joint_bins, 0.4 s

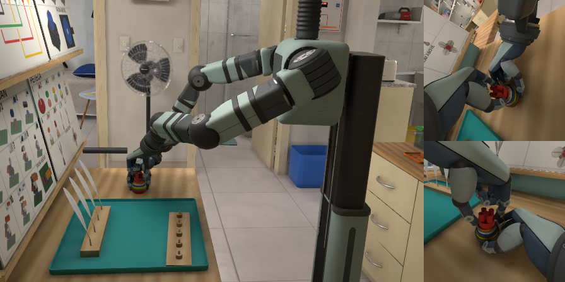R joints 80 11 -6 58 -56 9 3, 546 -117 814, -15 70 -70, 98 21 0, 24, tips 12 14 104, 12 65 105, 6 38 53, -9 37 47. L joints 57 1 106 64 38 44 -96, 545 -108 855, 1 0 -100, -86 51 -1, 17, tips 11 -19 104, 13 -59 105, 6 -38 58, -9 -35 52. Torso joints 818. Base. Camera 325 1257 1364, -1 -96 -27, -100 0 4

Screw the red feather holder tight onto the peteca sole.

128 128 128 128 128 128 128 31 128 128 128 128 128 128 128 128 128 128 128 128 128 128 128 128 128 128 128 0 126 121 127 130 136 127 128 128 128 128 128 128 128 128 128 128
